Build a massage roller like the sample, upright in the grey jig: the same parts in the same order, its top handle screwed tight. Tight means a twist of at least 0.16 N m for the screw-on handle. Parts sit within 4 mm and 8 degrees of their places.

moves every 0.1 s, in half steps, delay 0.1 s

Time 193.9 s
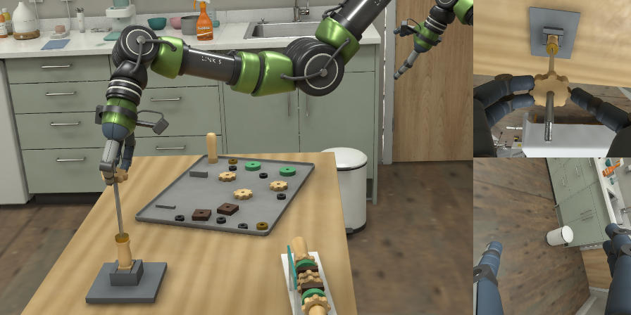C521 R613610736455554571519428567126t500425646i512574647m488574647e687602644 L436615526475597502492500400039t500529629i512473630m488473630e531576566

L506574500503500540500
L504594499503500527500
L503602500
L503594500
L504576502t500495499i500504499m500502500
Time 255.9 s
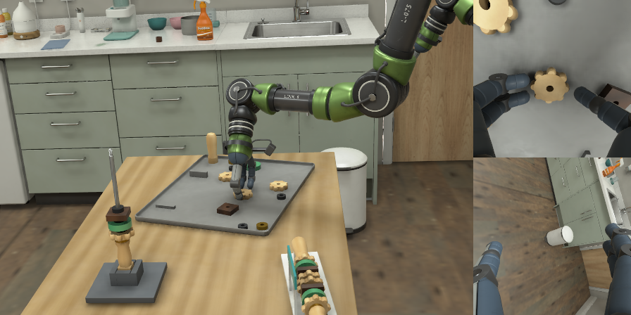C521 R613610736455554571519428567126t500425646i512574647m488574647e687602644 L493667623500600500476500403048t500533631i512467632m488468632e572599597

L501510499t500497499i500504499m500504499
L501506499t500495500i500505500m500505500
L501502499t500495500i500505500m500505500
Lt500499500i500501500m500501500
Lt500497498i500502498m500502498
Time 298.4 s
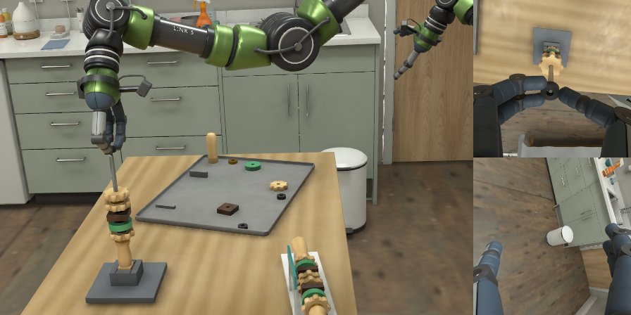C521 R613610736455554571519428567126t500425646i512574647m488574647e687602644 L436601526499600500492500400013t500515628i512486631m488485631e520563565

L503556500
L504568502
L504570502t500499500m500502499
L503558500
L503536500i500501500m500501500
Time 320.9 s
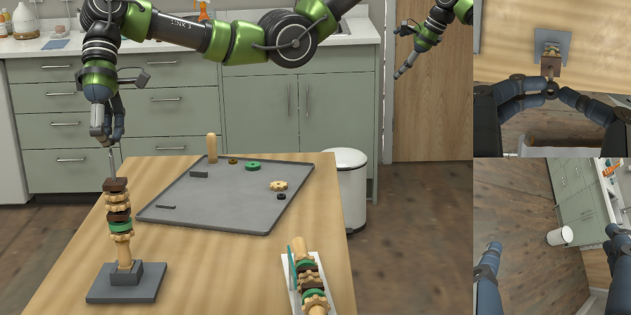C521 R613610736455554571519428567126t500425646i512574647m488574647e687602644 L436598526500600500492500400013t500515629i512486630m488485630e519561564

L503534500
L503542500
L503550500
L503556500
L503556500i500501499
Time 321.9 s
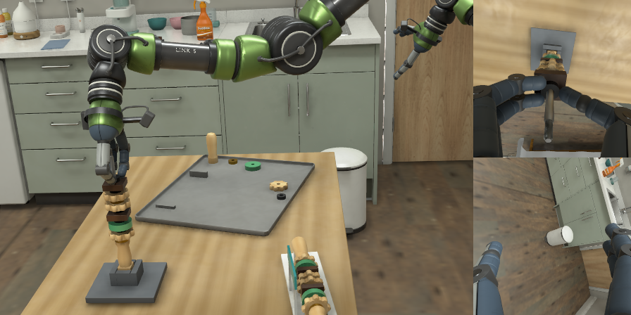C521 R613610736455554571519428567126t500425646i512574647m488574647e687602644 L436615526500600500492500400017t500518629i512484631m488483631e521565565

Li500496500
Lt500502500
L506496500
L523488499
L544480498
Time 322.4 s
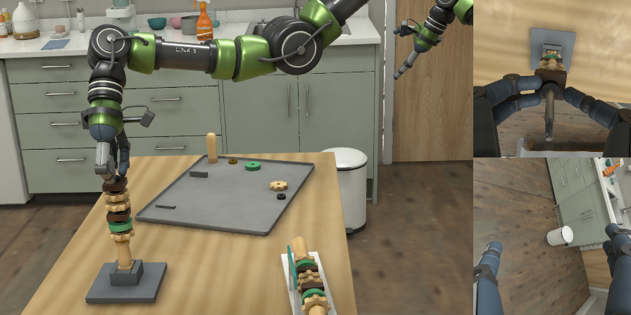C521 R613610736455554571519428567126t500425646i512574647m488574647e687602644 L436614526500600500492500400023t500521629i512480631m488480631e521565565

L569482511
L582492529500502500500t500504500i500496500m500496500
L576508553500512500500t500513501i500488501m500487501
L559520573500522500500i500488501
L547528592500530500500
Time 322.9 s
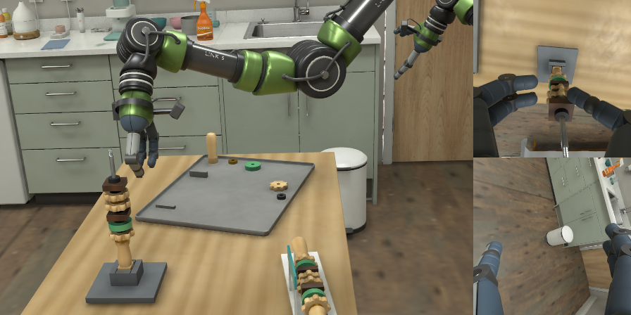C521 R613610736455554571519428567126t500425646i512574647m488574647e687602644 L451613534499600500486500401043t500531630i512471631m488471632e536581570

L542534604500530500500t500503501
L542536613501530499500
L543538614501530499500
L543538614501530499500
L546538615500530500500
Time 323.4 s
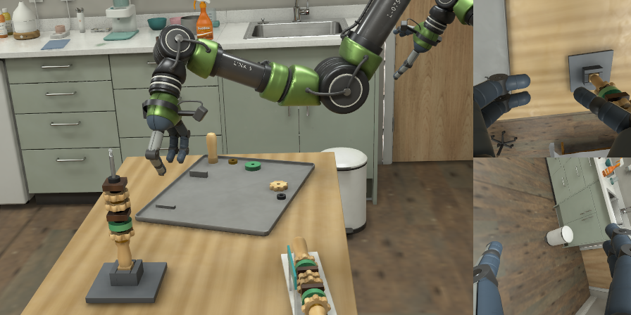C521 R613610736455554571519428567126t500425646i512574647m488574647e687602644 L459621555499600500466500406049t500534631i512467632m488468632e547589578

L546538615500530500500
L544538613500530500500
L542538613501528499500
L543538614501528499500
L543536614503528500500
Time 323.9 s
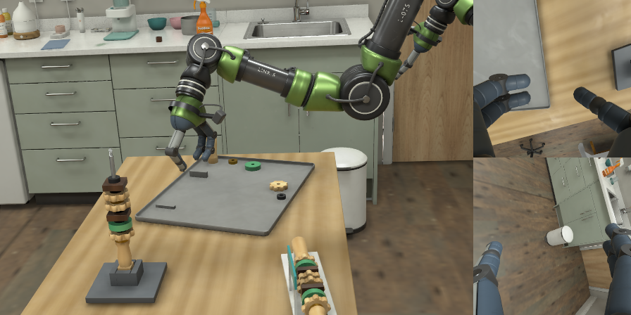C521 R613610736455554571519428567126t500425646i512574647m488574647e687602644 L468630581500600500446500416049t500534631i512467632m488468632e560596587

L543536614501530501500
L542536613501530501500
L544538613500530500500
L544538613501530499500
L544538613501530499500
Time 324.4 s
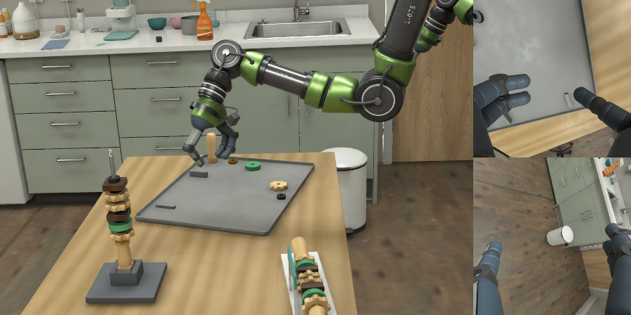C521 R613610736455554571519428567126t500425646i512574647m488574647e687602644 L477638606499600500428499430049t500534631i512467632m488468632e570599591

L542538613503530500500
L542538613503528500500
L542538613501528499500
L542536613500530500500
L542536610500532500500
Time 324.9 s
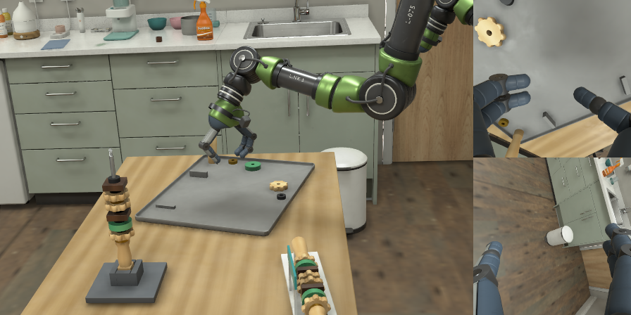C521 R613610736455554571519428567126t500425646i512574647m488574647e687602644 L486647631500600500415500448049t500534631i512467632m488468632e575600595

L541536606503534500500
L538534600503530500500
L537534596503524500500
L535534597
L537536598
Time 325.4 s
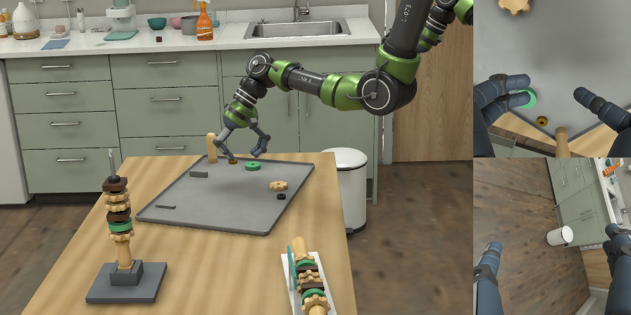C521 R613610736455554571519428567126t500425646i512574647m488574647e687602644 L495655654500600500405500468049t500534631i512467632m488468632e576599601

L532532587500502500500
L526524565
L515512535
L508504515
hold
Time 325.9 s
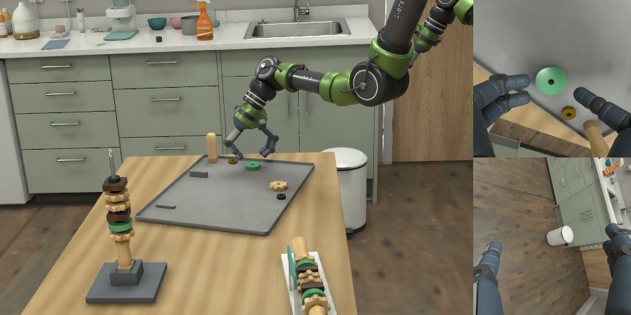C521 R613610737455554571519428567126t500425646i512574647m488574647e687602643 L500661670500600500405500470049t500534631i512467632m488468632e573597609

hold
hold
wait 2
L500500497
hold
L500500497
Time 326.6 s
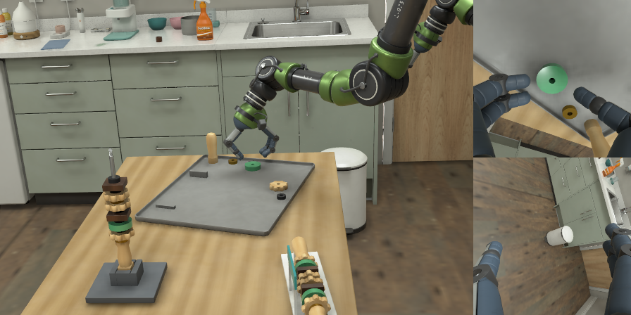C521 R613610736455554571519428567126t500425646i512574647m488574647e687602643 L500661670500600500405500470049t500534631i512467632m488468632e573597610

hold
hold
L500502500500496500500
L501508499500490500500
L501518499500490500500
L500526497501490501500
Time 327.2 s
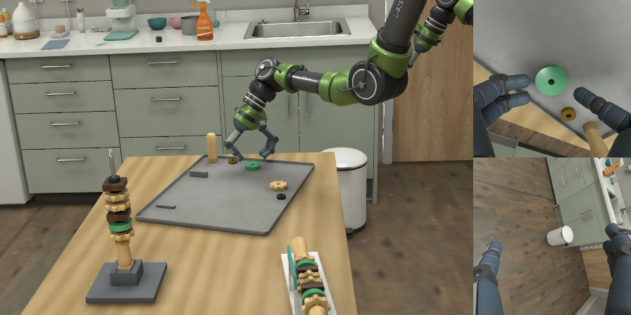C521 R613610736455554571519428567126t500425646i512574647m488574647e687602643 L500663670500600500406500466049t500534631i512467632m488468632e572596610

L500530497
L501528499t500496498i500504499m500504499
L501522499i500505499m500505499
L501514499t500496499
Lt500495500i500505500m500505500
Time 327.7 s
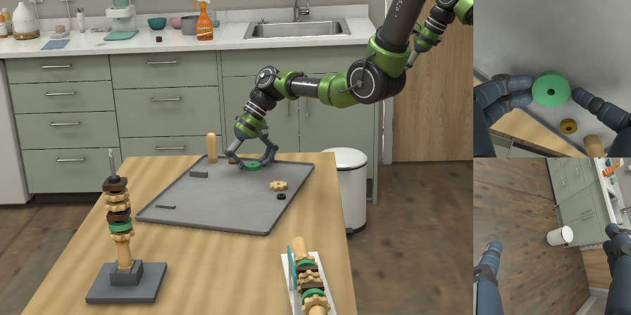C521 R613610736455554571519428567126t500425646i512574647m488574647e687602643 L500668670500600500407500463042t500531629i512471631m488471631e572596611

L501502499t500495500i500505500m500505500
Lt500498500i500505500m500505500
Lt500498499i500501499m500501499
Lt500495497i500502498m500502498
Lt500493497i500504498m500504498
hold
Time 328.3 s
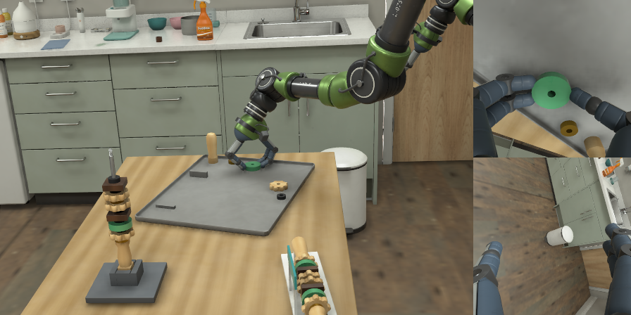C521 R613610736455554571519428567126t500425646i512574647m488574647e687602643 L500669670499600500407500463036t500527629i512474630m488474630e571596611

L501498499t500494498
L501486499
L500472497m500505498
L499450493
L495432486
L485422465500496500500
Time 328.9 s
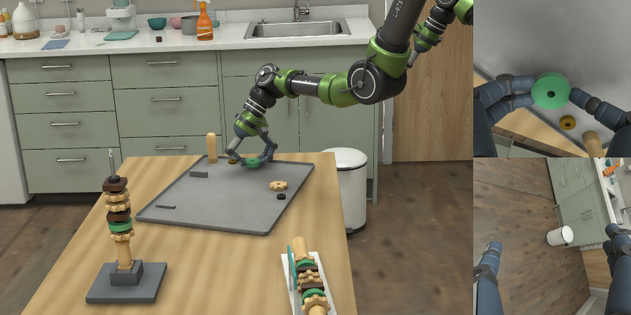C521 R613610736455554571519428567126t500425646i512574647m488574647e687602643 L500665669499600501407500463036t500527629i512474630m488474630e572596610

L476420443500492500500
L469428423499482499500
L464438411499474499500
L459442403499470499500
L455444395500470500500
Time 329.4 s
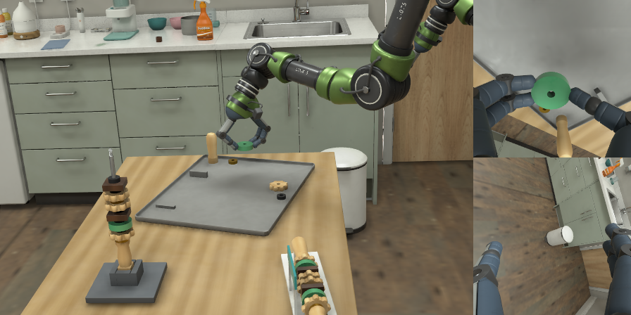C521 R613610736455554571519428567126t500425646i512574647m488574647e687602643 L494649657500600501411500455036t500527629i512474630m488474630e573598605

L455444393500472500500
L454444391500472500500
L454442391497472500500
L454442391499472501500
L455444393499474501500
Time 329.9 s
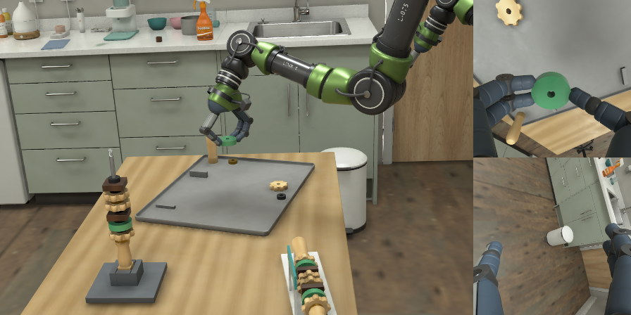C521 R613610736455554571519428567126t500425646i512574647m488574647e687602643 L484637634500600501423501436036t500527629i512474630m488474630e570598600

L455444393500474500500
L455442393499474499500
L454442391497472500500
L454444391497472500500
L452442392499472501500
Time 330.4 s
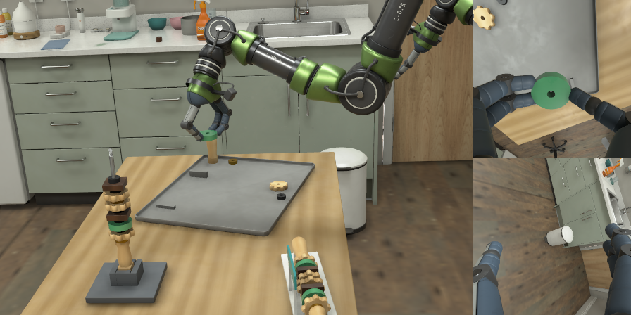C521 R613610736455554571519428567126t500425646i512574647m488574647e687602643 L473625610500600501437501422036t500527629i512474630m488474630e562596596

L455442393500474500500
L455442393500474500500
L455442393500472500500
L455442393499472501500
L455442393499472501500
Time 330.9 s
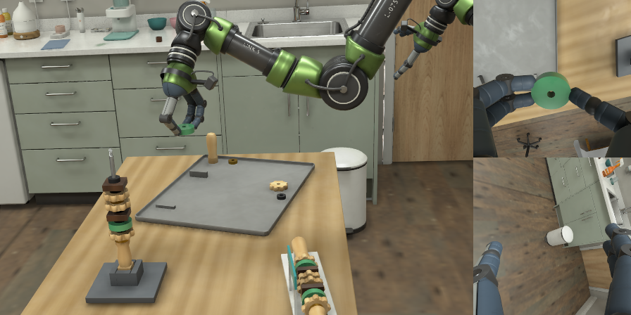C521 R613610736455554571519428567126t500425646i512574647m488574647e687602643 L463612587500600501455501411036t500527629i512474630m488474630e549591590

L455442393499474501500
L457442391499474501500
L458442393499472501500
L459448397500468500500
L459454403500466500500
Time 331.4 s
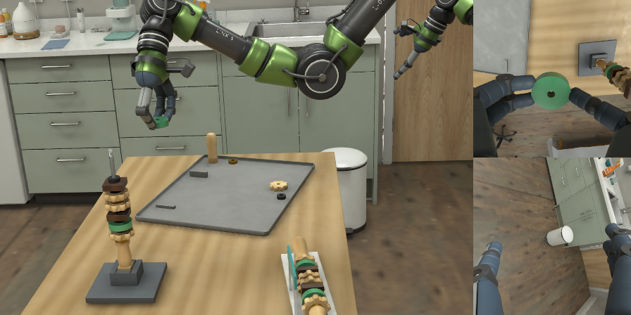C521 R613610736455554571519428567126t500425646i512574647m488574647e687602643 L452600563499600501475500403036t500527629i512474630m488474630e535581582

L459464400500474500500
L455472393499484501500
L456486387499494501500
L457498391
L466506410
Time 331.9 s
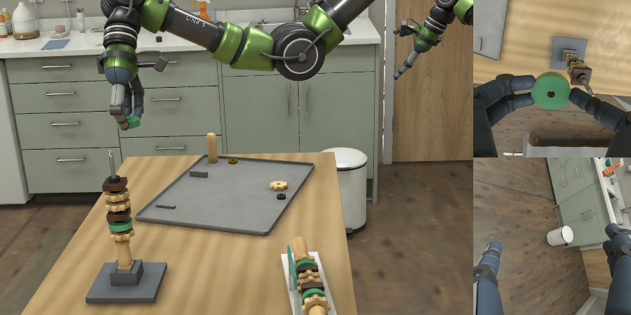C521 R613610736455554571519428567126t500425646i512574647m488574647e687602643 L442594540500600501492501400036t500527629i512474630m488474630e523568571

L475508436
L488506465
hold
hold
hold
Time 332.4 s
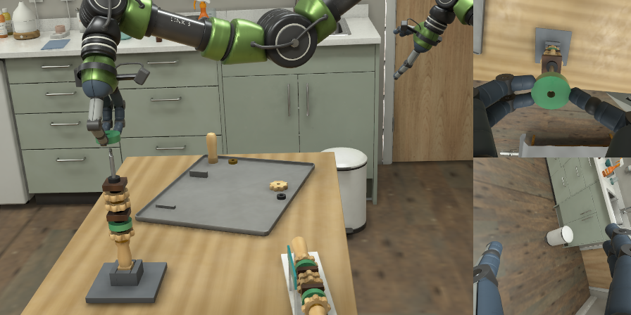C521 R613610736455554571519428567126t500425646i512574647m488574647e687602644 L436595526500600501491501400036t500527629i512474630m488474630e519561564

hold
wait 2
L504496499
Lt500495499i500505498
hold
hold
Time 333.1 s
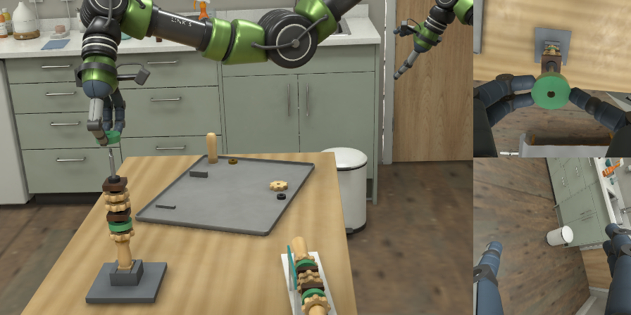C521 R613610736455554571519428567126t500425646i512574647m488574647e687602644 L436595526499600500491500400036t500527629i512474630m488474630e519561564

L506508500
L506520500
L506528500
L503528500
L503528500
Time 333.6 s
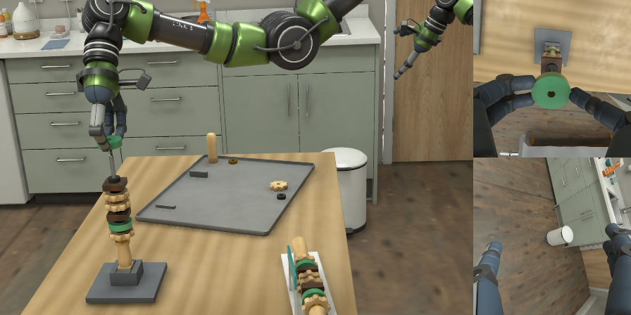C521 R613610736455554571519428567126t500425646i512574647m488574647e687602644 L436598526500600500491500400036t500527629i512474630m488474630e520562565

L503528500
L504532502
L503538500
L506542500
L504542499t500496499i500504499m500504499
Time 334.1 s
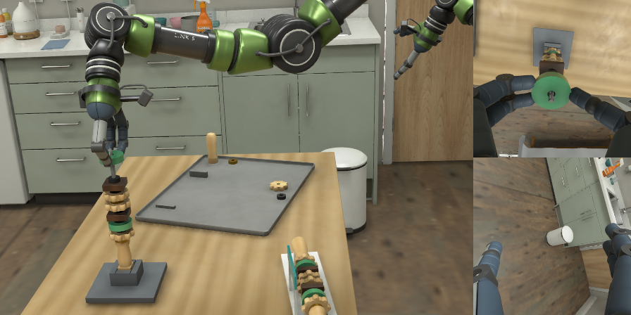C521 R613610736455554571519428567126t500425646i512574647m488574647e687602644 L436606527500600500492500400036t500527629i512474630m488474630e521564565

L504530499t500499500i500501500m500501500
L503514500t500501500i500499500m500499500
Lt500502500i500498500m500498500
Lt500503500i500496500m500496500
Lt500504500i500496500m500496500
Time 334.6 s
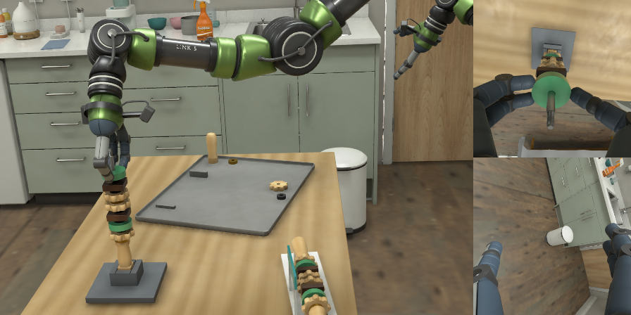C521 R613610736455554571519428567126t500425646i512574647m488574647e687602644 L436612526500600500491500400039t500529630i512473631m488473631e522565565

Lt500504501i500495501m500495501
Lt500503501
L506496498i500498501m500498501
L521488497
L544480498499500499500
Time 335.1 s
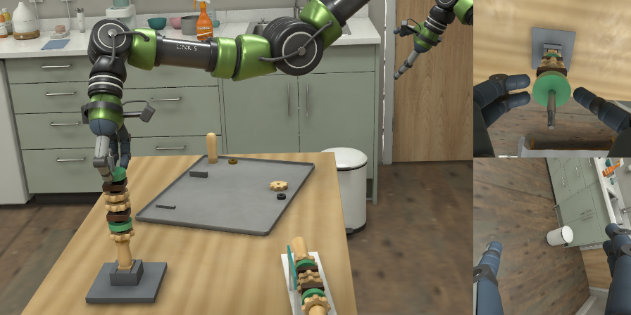C521 R613610736455554571519428567126t500425646i512574647m488574647e687602644 L436612526499600500491500400049t500533631i512467631m488467632e522565565

L570484507
L588494521500500500500t500498499i500503499m500503499
L592514546503504503500i500502499m500502499
L585530572505506503500t500498499i500502499m500502499
L578544588507508505500t500498499i500501499m500501499
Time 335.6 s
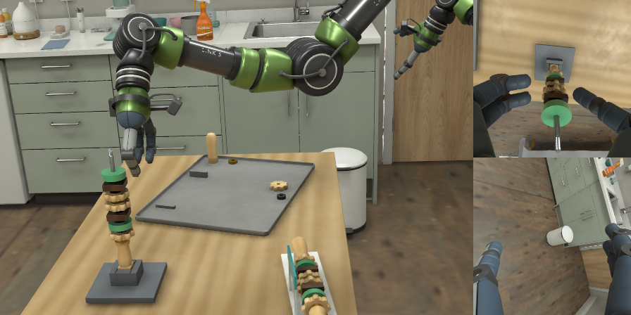C521 R613610736455554571519428567126t500425646i512574647m488574647e687602644 L452611531498600500490500400046t500532630i512469631m488469631e537582570

L571548595507508505500t500499500i500501500m500501500
L571548595507508505500
L569548596505508503500
L569548596505508503500
L569548596507508505500
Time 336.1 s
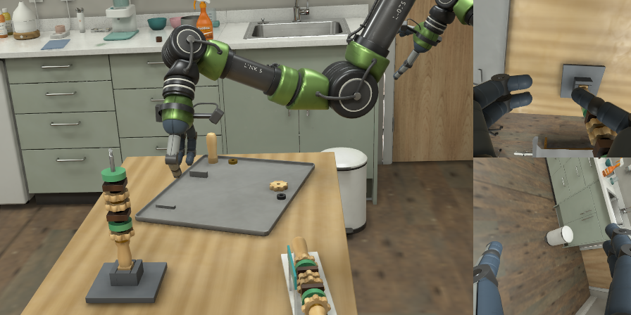C521 R613610736455554571519428567126t500425646i512574647m488574647e687602644 L466621550495600504485504401044t500531630i512470631m488470631e552592577

L571548595507508505500
L571548595507508505500
L571548595507508505500
L569546596507508505500
L569548596507508505500
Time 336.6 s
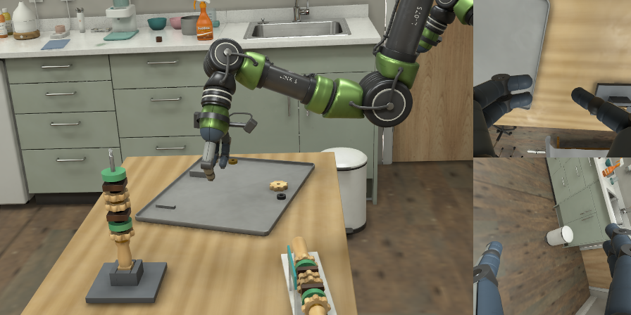C521 R613610736455554571519428567126t500425646i512574647m488574647e687602644 L481632571492599509479507403044t500531630i512470631m488470631e572600584

L569548596507508505500
L570548593507508505500
L570548593507508505500
L570548593507508505500
L568548595507510505500
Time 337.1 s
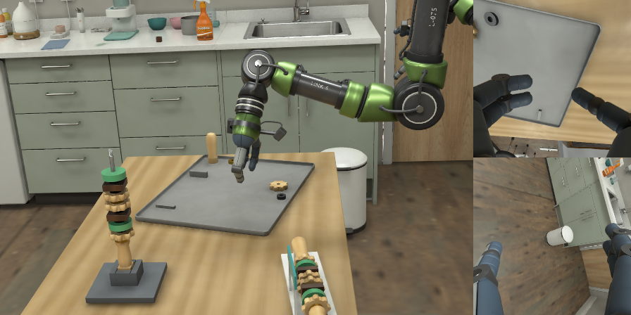C521 R613610736455554571519428567126t500425646i512574647m488574647e687602644 L496643593489598513473510404044t500531630i512470631m488470631e590603585

L568548595507510505500
L568548595508508503500
L570548593507506502500
L567544590
L555536574
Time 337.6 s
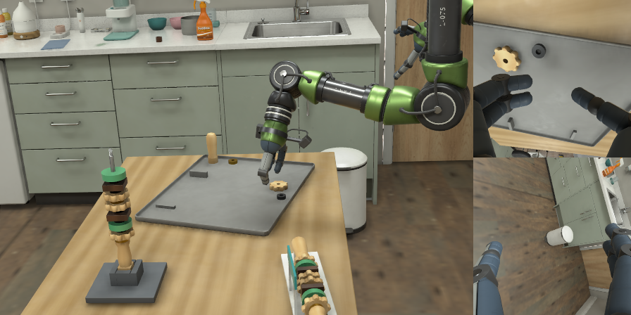C521 R613610736455554571519428567126t500425646i512574647m488574647e687602644 L512655616486597519466513407044t500531630i512470631m488470631e601603580

L541528555
L522516531
hold
hold
L501498499500500500500
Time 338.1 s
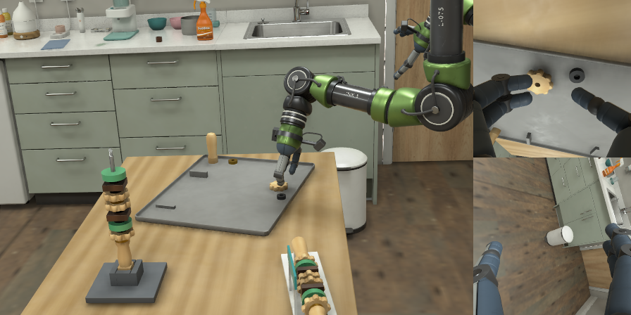C521 R613610736455554571519428567126t500425646i512574647m488574647e687602644 L519659626486597519466513407044t500531630i512470631m488470631e601603579

hold
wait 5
L499500499
hold
hold
L501498499
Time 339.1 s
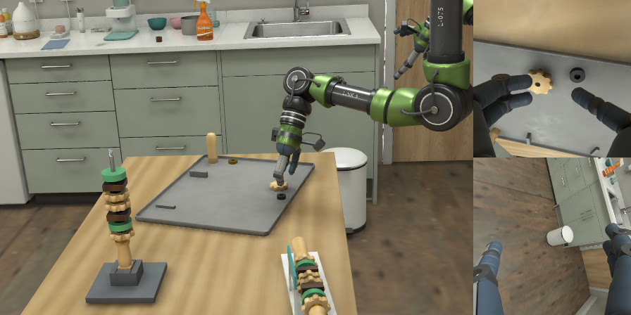C521 R613610736455554571519428567126t500425646i512574647m488574647e687602644 L518660626487597519466513407044t500531630i512470631m488470631e601603579

hold
L503506497
L503524497
L502534496
L500536497
L500524497
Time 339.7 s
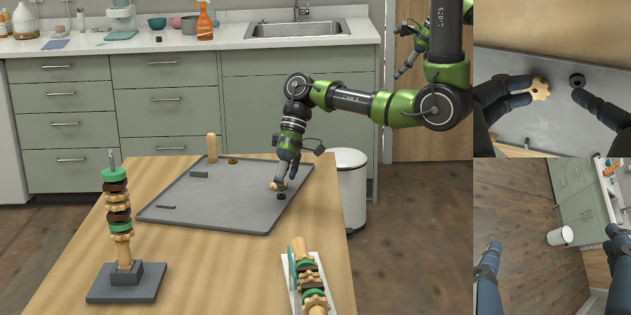C521 R613610736455554571519428567126t500425646i512574647m488574647e687602644 L518664625487597519466513407044t500531630i512470631m488470631e601603579

L501514499
L500504492
L497502481
L495500473t500501500
L492500470
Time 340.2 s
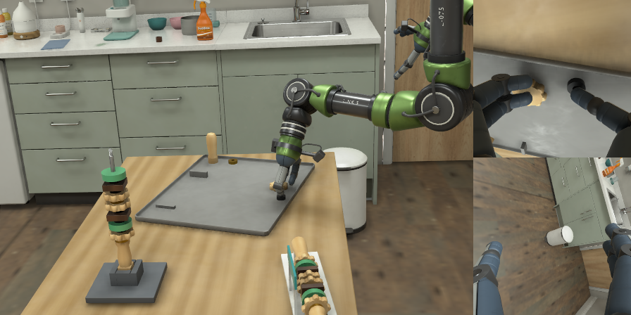C521 R613610736455554571519428567126t500425646i512574647m488574647e687602644 L518666624486597519466513407043t500530629i512470631m488470631e601603579

L495500473
Lt500502501
L499492493
L500476497
L498468494497500497500t500495500i500505500m500505500
